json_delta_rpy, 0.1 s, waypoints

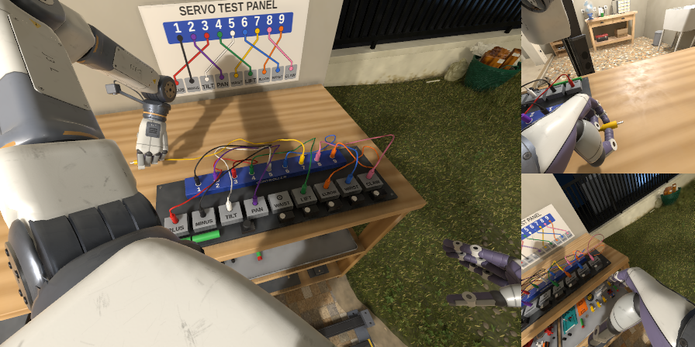R 426 -143 106, -21 82 -53, 98 15 -15, 96, tips 15 -12 123, 21 106 124, 4 106 125, -13 107 122, -28 104 102. L 216 593 51, -39 26 -88, 55 83 0, 1, tips 18 -35 106, 19 -57 107, 7 -44 64, -10 -41 58, -21 -41 53. Base. Head 40 50. Camera 109 50 524, 49 41 -77, 64 -77 0

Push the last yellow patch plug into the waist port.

{"right": {"position": {"x": -0.3, "y": -0.2, "z": 0.0}, "rotation": {"roll": -0.4, "pitch": 0.0, "yaw": 0.1}, "thumb": {"thumb_x": -0.1, "thumb_y": 0.1, "thumb_z": 0.0}}, "left": {"position": {"x": 7.1, "y": -21.0, "z": 37.6}, "rotation": {"roll": -0.5, "pitch": -0.4, "yaw": 0.4}, "grip": 0.00, "thumb": {"thumb_x": 1.0, "thumb_y": -6.0, "thumb_z": -3.0}, "index": {"index_x": 1.0, "index_y": 5.2, "index_z": -2.4}, "middle": {"middle_x": 0.0, "middle_y": -1.0, "middle_z": -2.0}, "ring": {"ring_x": -0.4, "ring_y": -0.4, "ring_z": -0.6}, "little": {"little_x": 0.2, "little_y": -0.8, "little_z": -1.4}}, "base": {"forward": -0.4, "left": 0.2, "turn_left": 0.0}, "head": {"pan": -0.2, "tilt": -0.1}}
